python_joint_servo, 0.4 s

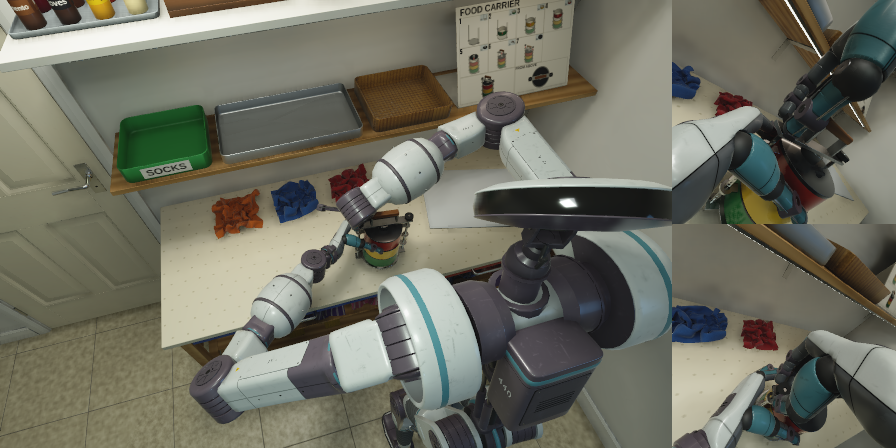R joints 107 6 -104 113 63 -105 140, 531 145 1021, -1 0 -100, 83 -56 0, 19, tips 22 37 153, 34 74 155, 9 77 154. L joints 29 59 -47 114 137 -14 -11, 526 89 935, -13 -96 -26, -99 13 0, 116, tips 22 10 153, 30 -127 154, 6 -125 155. Torso joints 531. Base. Camera -160 389 2036, 56 -14 -81, -27 -96 -2
right.servo_j([1.868, 0.109, -1.819, 1.971, 1.102, -1.835, 2.448])
right.gripper.move(0.019)
right.move_thumb(0.022, 0.037, 0.153)
right.move_index(0.034, 0.074, 0.155)
right.move_middle(0.009, 0.077, 0.154)
left.servo_j([0.498, 1.026, -0.821, 1.994, 2.399, -0.244, -0.188])
left.gripper.move(0.116)
left.move_thumb(0.022, 0.010, 0.153)
left.move_index(0.030, -0.127, 0.154)
left.move_middle(0.006, -0.125, 0.155)
torso.move(0.531)
base.move(0.000, 0.000, 0.000)

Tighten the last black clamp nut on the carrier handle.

right.servo_j([1.863, 0.099, -1.815, 1.957, 1.120, -1.862, 2.477])
right.gripper.move(0.016)
right.move_thumb(0.022, 0.036, 0.153)
right.move_middle(0.009, 0.077, 0.155)
left.servo_j([0.502, 1.026, -0.825, 1.993, 2.398, -0.244, -0.186])
left.gripper.move(0.101)
left.move_thumb(0.019, -0.015, 0.157)
left.move_index(0.029, -0.118, 0.158)
left.move_middle(0.006, -0.112, 0.156)
